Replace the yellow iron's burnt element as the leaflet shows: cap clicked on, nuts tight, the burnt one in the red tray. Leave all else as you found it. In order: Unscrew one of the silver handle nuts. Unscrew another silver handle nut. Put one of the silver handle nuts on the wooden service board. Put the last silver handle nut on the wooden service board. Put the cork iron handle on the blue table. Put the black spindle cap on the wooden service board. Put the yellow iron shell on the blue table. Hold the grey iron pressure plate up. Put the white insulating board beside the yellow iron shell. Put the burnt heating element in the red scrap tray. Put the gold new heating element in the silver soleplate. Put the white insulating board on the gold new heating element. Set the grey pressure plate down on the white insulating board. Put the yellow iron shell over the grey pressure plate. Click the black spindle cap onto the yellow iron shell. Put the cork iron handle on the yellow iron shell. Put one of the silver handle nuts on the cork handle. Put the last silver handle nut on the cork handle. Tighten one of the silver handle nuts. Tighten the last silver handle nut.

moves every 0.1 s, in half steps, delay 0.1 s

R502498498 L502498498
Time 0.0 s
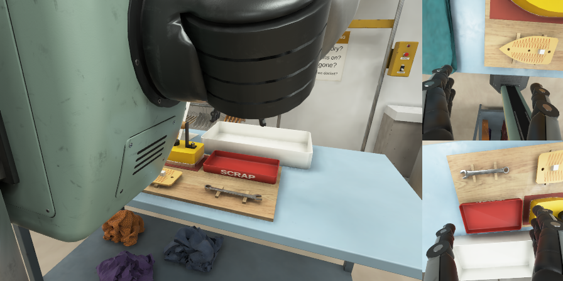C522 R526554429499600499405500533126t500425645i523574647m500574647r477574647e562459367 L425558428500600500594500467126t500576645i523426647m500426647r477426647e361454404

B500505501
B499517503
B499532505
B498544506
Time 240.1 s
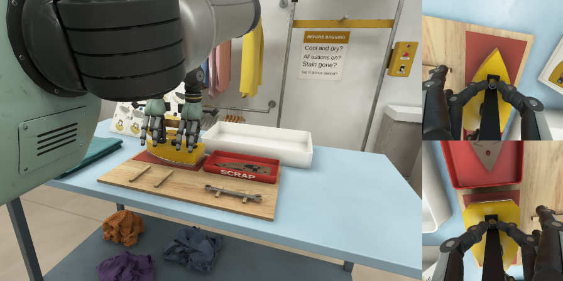C522 R489584459500600499468499405012t500483645i523578645m500513646r477577645e518485396 L456583471502600500523500597012t500515645i523420645m500485646r477422645e394486435

Rt500498500m500501500 Lt500502500
R499498498500494500500t500502500i500524484m500499500r500525484e492494502 L499498498500494500500t500501500i500478485m500501501r500476485
R499498498501454502500t500505500m500496500 L499498498500454500500t500499500i500478485m500504501
R499498498501418502500 L499498498500418500500t500499500
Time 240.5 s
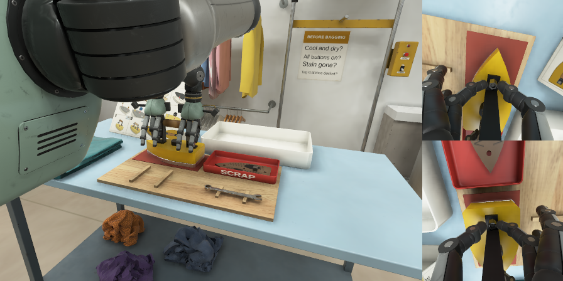C522 R490584459500600499470499405015t500481645i523582643m500514646r477581643e518484396 L456583471502600500521500598016t500517645i523416642m500484646r477417642e394486435

R499498498500430500500t500505500m500501500 L499500498500432500500m500505500
R499498498500468500500t500502499m500496498 L499498498500468500500t500498500m500503499
R499498498500518500500t500504498i500498502m500489496r500497502 L499498498500516500500t500495498i500501501m500509496r500502501
R500498496500556500500t500507496i500494505m500484493r500494505 L499498498500556500500t500493498i500506505m500511495r500506505
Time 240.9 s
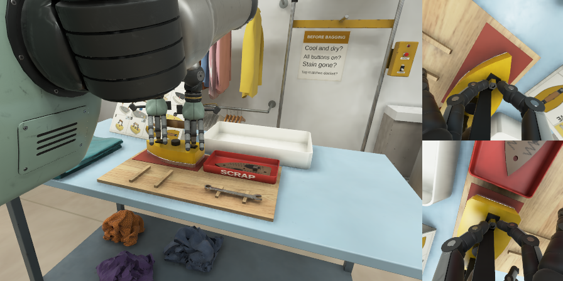C522 R489584459499600499513499401012t500485645i523602630m500514647r477602630e516481396 L456583471501600500478500597013t500517645i523398629m500486648r477398630e393489436

R500498496502580499500t500508496m500484493r500494505 L499498498502580499500t500493497m500512495r500506505
R499498498502590499500t500509497i500494505m500485494r500494505 L499498498502590499500t500493497i500506505m500513495r500506505e512476492
R499498498500600500500t500509497i500494505m500487495r500494505 L497498499502600499500t500492497i500506505m500514494r500506505
R499498498500600500500i500493505r500493505 L497498499503600501500t500492497i500507505r500507505
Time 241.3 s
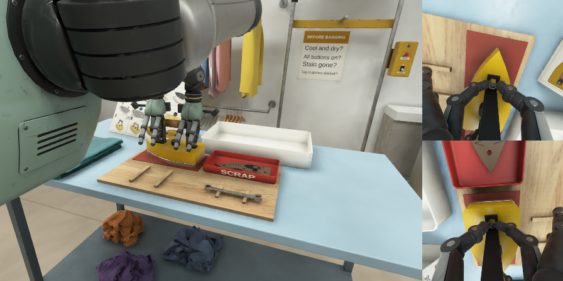C522 R489584459499600499462499408009t500485644i523596634m500511646r477596634e519485396 L456583471502600500530500595010t500515644i523403634m500487647r477404634e394485435

R499498498499566498500i500493504m500486494r500493504 L499498498501566502500i500507505m500514494r500507505
R499498498499524498500i500493504r500493504 L498498496500524500500i500507504
R499498498500504500500t500507497i500493504m500488495r500493504 Li500507504r500505503
Rt500504498i500493504m500493497r500493504 Lt500494497i500507504m500512495
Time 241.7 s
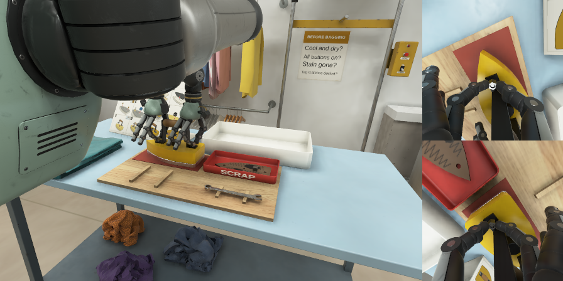C522 R489584459500600499423499436009t500485645i523589639m500511646r477589640e519489396 L456583471501600500571500571009t500514644i523410639m500488646r477410639e395482434

R500498496500496500500t500502499i500496502m500496498r500496502 L499498498500496500500t500496498m500507497r500502501
R501498497500484500500t500501500i500501499m500498500r500501499 L499498498500484500500t500499499i500499500m500502499r500499499
R499498498500466500500t500501500i500505497m500499500r500505497 L499496498500466500500t500500501i500496498m500499500r500497498
R499498498500432500500t500499500m500501500e487480502 L498496496500434500500t500501500
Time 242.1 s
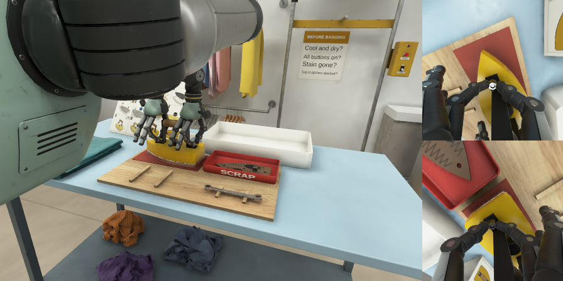C522 R490584459499600499426499433010t500484645i523583643m500512646r477582643e520489396 L456583471501600500568499574010t500515644i523416643m500487646r477414642e395482434

R499498498500410500500 L500498496500412500500t500501500i500498498r500498499
R499496498500438500500t500498500 L499500498500438500500t500501500m500499500
Rt500498500m500501500 L497500499500476500500t500502500m500498500
Rt500498500m500501499 Lt500502500
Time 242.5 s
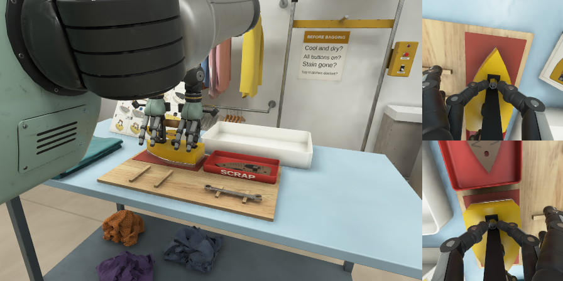C522 R490584459500600499467499406013t500483645i523587640m500514647r477587640e518485396 L456583471501600500525500597013t500516645i523413641m500486647r477411640e394486435

Rt500499500m500501499
R498500496500492500500t500502500i500515489m500498500r500516489 L498498496500494500500t500499500i500485489m500502500r500486489
R498498496500452500500t500505500m500496500 L500498496500454500500t500496500m500505500
R499498498501418502500 L499498498497418499500
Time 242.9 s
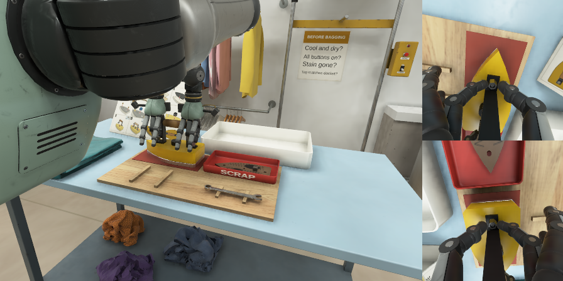C522 R490584459500600499470498405015t500482645i523590639m500515646r477590639e518484396 L456583471501600500521500598016t500518645i523410639m500485647r477409639e393486435

R499498498501432502500t500501500m500499500 L499498498499432498500t500498500m500503500
R501498497500468500500t500503499i500501499m500494498r500500499 L499498498500468500500t500497499i500499499m500506498r500499500
R501498497500518500500t500506497i500496504m500488495r500496503 L499498498500518500500t500495498i500503503m500512495r500505504
R501498497500556500500t500508496i500494505m500485493r500494505 L499498498500556500500t500492496i500506505m500515492r500506505
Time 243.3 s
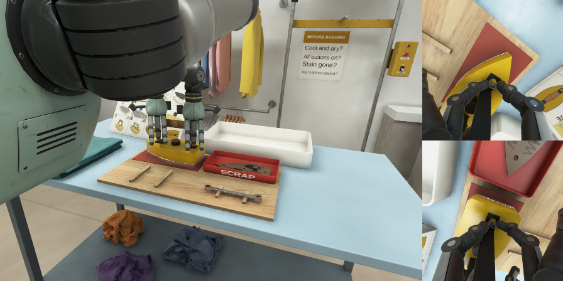C522 R489584459499600499514499401012t500484645i523602630m500514647r477602630e517481396 L456583471502600500477501597011t500516645i523398630m500487647r477397629e393489436

R499498498502580499500i500494505r500494505 L499498498503580501500i500506505m500515493r500509507e512476492
R499498498501592497500t500509496i500494505m500486494r500494505 L499498498503590501500t500491497i500506505m500515494r500506504
R499498498499600498500t500509497i500493505r500494505 L499496498502600499500i500506505r500504502
R499498498500600500500r500493504e500522504 L499498498500600500500i500507505
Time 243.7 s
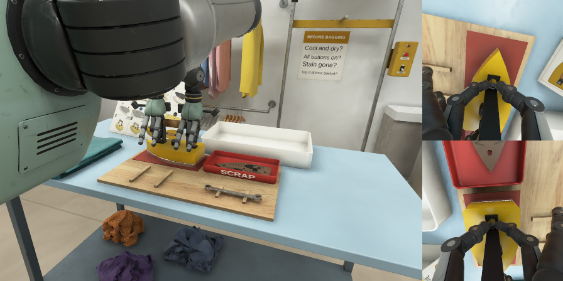C522 R489584459500600499461499408009t500485644i523596635m500512646r477596635e519486396 L456583471501600500530500595009t500515644i523404634m500488646r477410639e394485435

R501498497500566500500i500493504r500493504 L498498496500566500500i500507504r500498499
R500496496i500493504r500494504 Li500507504r500497498
Rt500507498i500493504m500488496r500493504 Li500507504
Rt500506498i500493504m500490496r500493504 Li500507504
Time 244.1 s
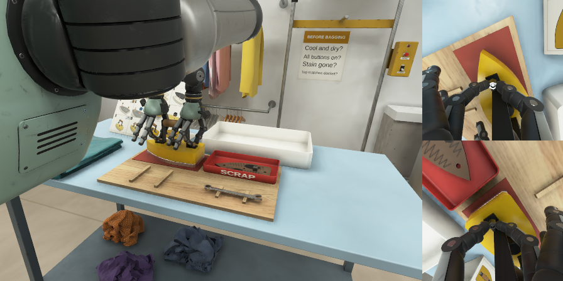C522 R490584459499600499423499436008t500486644i523589640m500512646r477588640e519488396 L456583471501600499571500570008t500515645i523411640m500488647r477414642e395482434

Ri500494503r500495502 Li500507504
Rr500496502 L499498498
R499498498500492500500t500503499i500499500m500495498r500499500 L499498498500492500500t500495498i500501500m500508497r500499499
R499498498500478500500t500501500i500503499m500499500r500502499 L499498498500478500500t500501500i500497498m500501500r500499500
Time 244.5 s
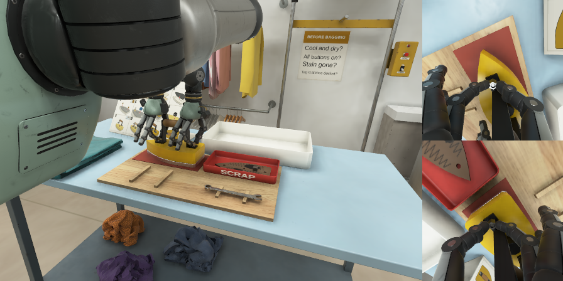C522 R489584459499600499423499436009t500485645i523580644m500512646r477581644e519488396 L456583471501600499571500571008t500515645i523420644m500488647r477414642e395482434

R499498498500450500500t500499500m500501500 L499498498500450500500i500496498m500499500
R499498498500416500500t500499500 L499498498500416500500t500501500r500498499
R499498498501420502500t500498500m500501500 L499498498500420500500t500501500m500499500
R498498496501460502500m500501500 L498500496500460500500t500502500i500499499m500499499r500499499
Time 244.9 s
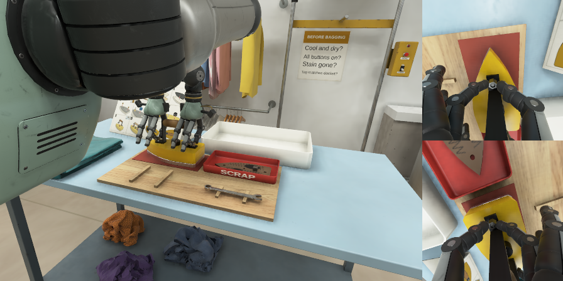C522 R490584459500600498452498412012t500484645i523584643m500514647r477583643e518486396 L456583471502600499540500592012t500516645i523416643m500486647r477414642e394485435

R500498496t500497500m500502500 L499498498t500504500i500499499m500497499
Rm500502499
Lt500502500r500501501
R499498498500476500500t500505500i500519486m500496500r500520486 L498498496500476500500t500496500i500482487m500504500r500484488
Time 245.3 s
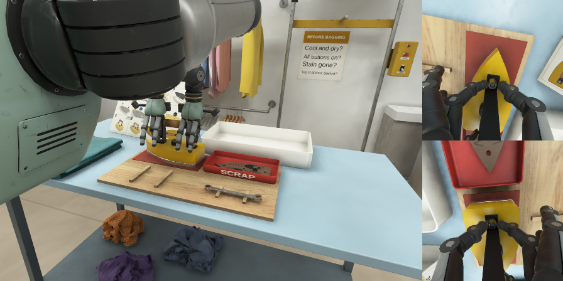C522 R490584459499600499468498405016t500482645i523584643m500515647r477583643e518485396 L456583471502600500523500597017t500519645i523416642m500484646r477414641e394486435

R499498498500430500500m500496501 L498498496500432500500r500484488
R499498498502420499500t500506500 L498500496500420500500t500495500
R499498498502448499500t500502499m500499499 L499498498500446500500t500499500m500505500
R499498498500494500500t500504498i500501499m500493497r500501500 L499498498500494500500t500497499i500499499m500505498r500498498
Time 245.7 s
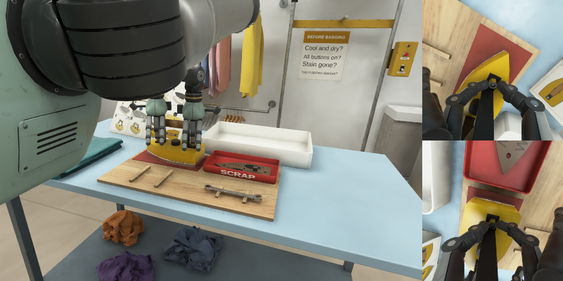C522 R490584459499600499506499400012t500484646i523600631m500514647r477601631e517482396 L456583471501600500485500599012t500516645i523400631m500486647r477400632e393489436

R498498496500538500500t500507496i500494505m500488494r500494505 L499498498500540500500t500494498i500502502m500510496r500502502e511488495
R498498496500570500500t500509496m500485493r500494505e500518504 L499498498500570500500t500491496i500505504m500514493r500506505
R499498498500586500500i500494505m500486494r500491507 L499498498502586499500i500506505r500506505
R499498498500596500500t500509497i500494505r500495504 L496498497502596499500t500490496i500506505m500514494r500506505
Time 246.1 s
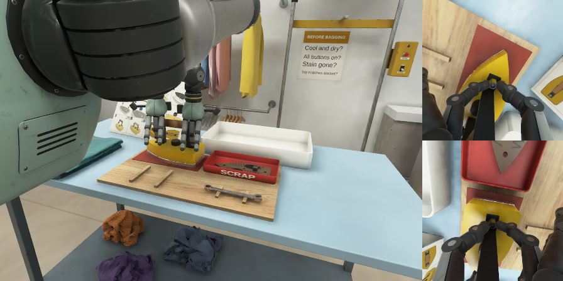C522 R490584459499600499487499401009t500485645i523598633m500512646r477596635e518484396 L456583471501600499505501600009t500515645i523400631m500488646r477400631e394487435

R498498496500604500500i500493505r500497502 L496498497502604499500t500491497i500506505r500506505
R498498496499586498500i500493505r500499501 L499496498502584499500i500507505r500507505
R498498496499544498500i500493504 L499496498500542500500i500507504
R498498496i500493504r500498501 L498498496500510500500i500507504
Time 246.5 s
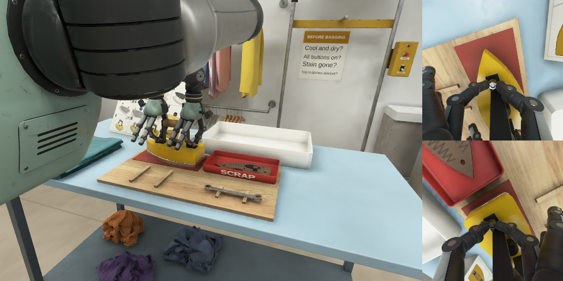C522 R490584459499600499426498433008t500486645i523591638m500512646r477590639e520489396 L456583471502600500568499574008t500514644i523407637m500488646r477407637e395482434

Li500507504r500504503
Rt500509496i500494503 Li500506504r500504502
R498498496500490500500t500505498i500498501m500493497r500501500 L499498498500492500500t500496498i500502501m500507497r500502501
R499498498500476500500t500500501i500503499m500499500 L498498496500478500500t500499500i500497498m500501500r500498499
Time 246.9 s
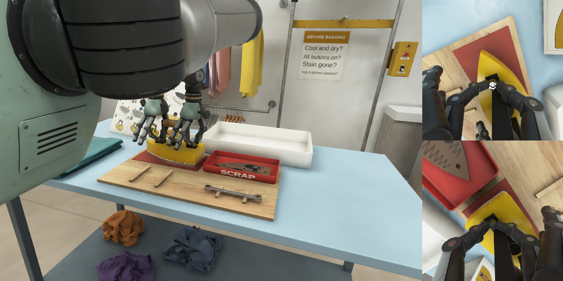C522 R490584459499600498423499437008t500486645i523584642m500512646r477588641e520489396 L456583471502600500571499571008t500514645i523415641m500488646r477412641e395482434

R499498498500450500500t500499500i500504498m500501500e489484501 L498496496500450500500t500501500m500499500
R499498498501418502500t500499500 L499498498500416500500t500501500
R499496498501422502500t500499500m500501500 L497498499500420500500t500501500i500498499m500499500
R499498498500458500500t500499500m500501500 L496500497500460500500t500501500m500499500
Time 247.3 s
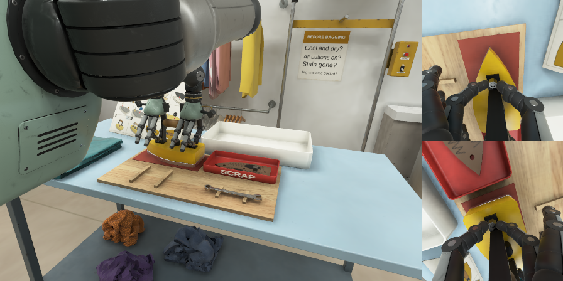C522 R490584459499600499452498413012t500484645i523586641m500513646r477589640e518486396 L456583471502600500540499592012t500516645i523413640m500486646r477410639e394485435

Rt500498499m500502499 L499498498500490500500t500502500m500498500
Rt500498499 Lt500502499m500498499
hold
Rt500499500i500503498r500503498 L498500496t500501500i500498499m500499500r500499499
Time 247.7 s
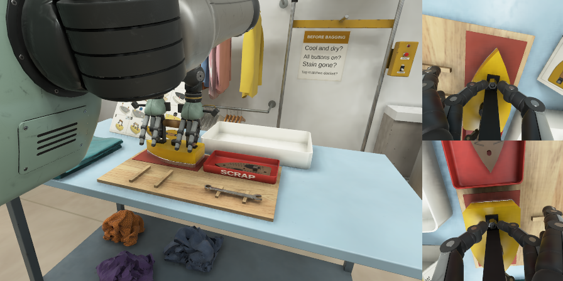C522 R489584459499600498469498405015t500483645i523586641m500515646r477589640e518485396 L456583471502600500523500597015t500517645i523412639m500485646r477410640e393486435

R498498496500494500500t500501500i500516488m500501501r500514489 L498498496500492500500t500499501i500486490m500500501r500487490
R498498496500454500500t500504500m500498501 L499498498500454500500t500496501m500503501
R499498498501418502500 L499498498498418501500m500504500e505518502
R501498497501432502500t500504501m500496501 L496500497498432501500t500494500m500505500
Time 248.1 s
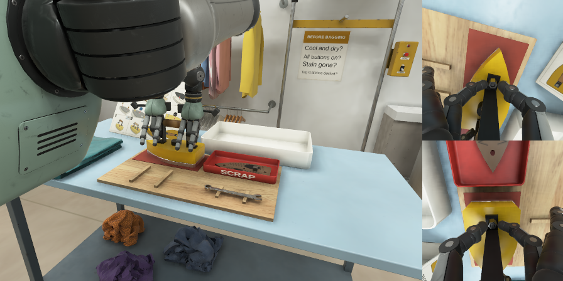C522 R489584459499600498483498402016t500483645i523597633m500516646r477598633e517484396 L456583471502600500508500600016t500517645i523402633m500484647r477402633e393487436

R501496497502468499500t500499500m500496500 L498498496500468500500t500499500m500505500
R500498496502518499500t500501499m500498499 L498498496500518500500t500496498m500504498
R499498498500556500500t500505498i500498502m500493497r500499501 L498498496500556500500t500493497i500503502m500509496r500501500
R499498498500578500500t500509496i500494505m500488494r500495504 L499498498502580499500t500489495i500506505m500513493r500504503
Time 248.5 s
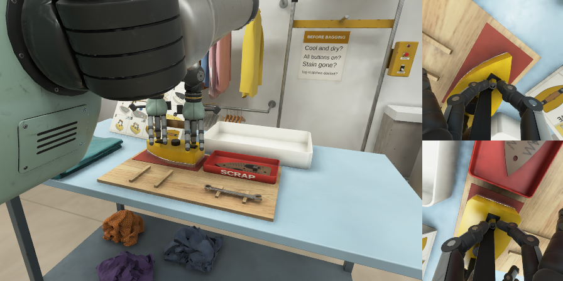C522 R489584459500600499512499401012t500484645i523602629m500514647r477602629e517482396 L456583471501600500479501598011t500516646i523398630m500487647r477399631e393489436

R499498498500590500500m500486494r500492506 L499498498502592499500i500506505m500513494r500507505
R498498496499600498500t500509497i500494505r500493506 L498498496502598499500t500489496i500506505m500513495r500506504
R498498496499600498500i500494505r500494505 L498496496502598499500i500506505r500503502
R498498496500564500500i500493505r500493505 L498496496500564500500i500507505r500501500
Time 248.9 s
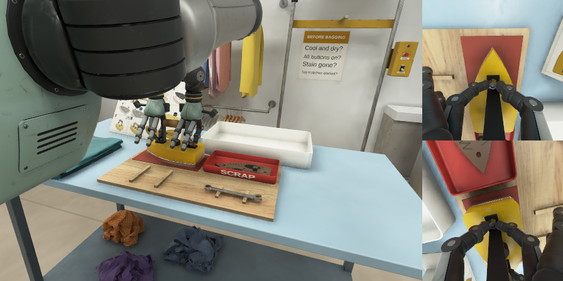C522 R490584459499600499453499412009t500486644i523597634m500513646r477596634e519487396 L456584471502600500539500592008t500514645i523403634m500488646r477408638e394484435

R498498496500524500500i500493505 L498498496500524500500i500507504m500514494r500499499
Ri500493504
Ri500493504r500495503 Li500506503r500497498
Rr500495503 Li500507504
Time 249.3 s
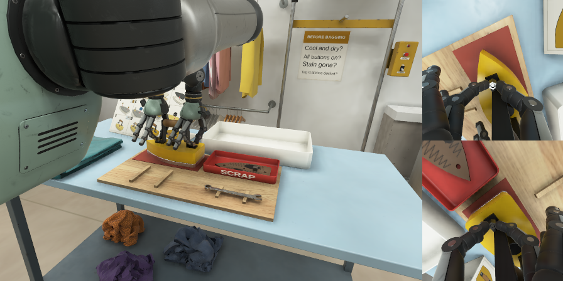C522 R490584459499600499423499437009t500486644i523589640m500512646r477589640e520489396 L456583471502600499571499570008t500514645i523412640m500488646r477415643e395482434

Ri500494503r500495503
R498498496500490500500t500504499i500498501m500494498r500499500 L498498496500492500500t500495498i500502501m500507497r500498499
R498498496500476500500t500499500i500503499m500499500r500503498 L498498496500476500500t500501500i500496497m500501500r500501500
R499498498500450500500i500504498m500501500e490486503 L499498498500450500500i500495497m500499500e506510499
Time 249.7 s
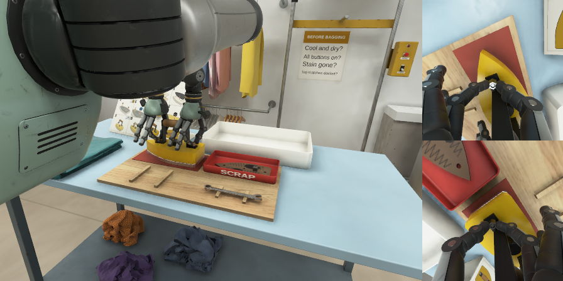C522 R490584459499600499425499434009t500486645i523583643m500512646r477584643e520489396 L456583471502600499569499572008t500514645i523418643m500488646r477415642e395483434

R499498498501418502500 L499498498500418500500t500501500
R501498497501420502500t500499500m500501500 L499498498500420500500t500501500m500499500r500499500
R501498497500458500500m500501500 L497498499500458500500t500502500i500498499m500499500r500498499
Rt500498500m500502500 L497498499t500503500i500497498m500497500r500496498
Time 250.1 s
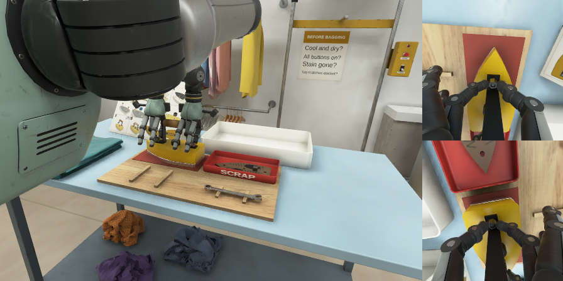C522 R490584459499600499464498407012t500484645i523586641m500514646r477588640e519485396 L456583471502600500528500596012t500516645i523413640m500486647r477416643e394485435

Lt500503499m500497499r500498499
L498498496500500500500
Ri500505497r500505497 Lt500501500i500493495m500499500r500493495
Ri500511493m500501500r500510493 Li500491494
